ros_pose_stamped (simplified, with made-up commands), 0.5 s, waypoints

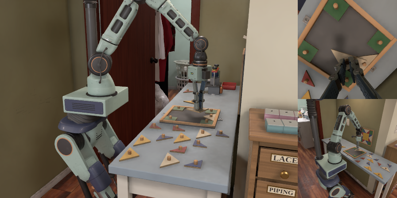R 478 102 72, 0 0 -100, 61 79 0, 11. Base. Camera 668 -1214 461, -30 92 -27, 95 31 0
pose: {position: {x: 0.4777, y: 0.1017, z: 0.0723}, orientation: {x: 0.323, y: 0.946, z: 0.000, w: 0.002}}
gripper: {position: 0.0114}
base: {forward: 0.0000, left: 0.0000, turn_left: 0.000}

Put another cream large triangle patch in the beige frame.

pose: {position: {x: 0.4486, y: 0.1993, z: 0.0687}, orientation: {x: 0.461, y: 0.887, z: 0.000, w: 0.003}}
gripper: {position: 0.0010}
base: {forward: -0.0003, left: 0.0000, turn_left: 0.000}
